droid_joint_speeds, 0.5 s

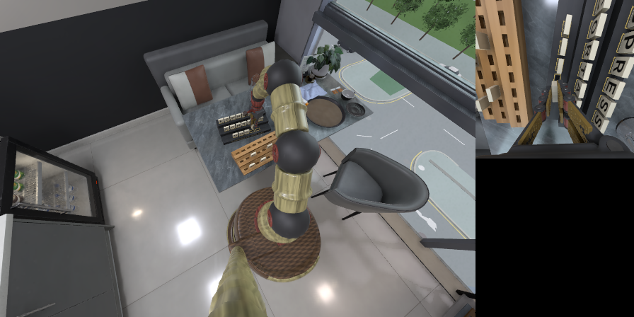R joints 14 40 30 74 0 37 63, 666 -159 104, 0 -1 -100, 97 23 0, 11. Torso joints 255. Base. Camera 39 171 1017, 41 -14 -90, -31 -95 0

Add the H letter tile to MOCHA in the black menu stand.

[-0.02, 0.06, 0.00, -0.05, -0.02, 0.00, 0.33, 0.94, 0.000, 0.000, 0.000, 0.000]
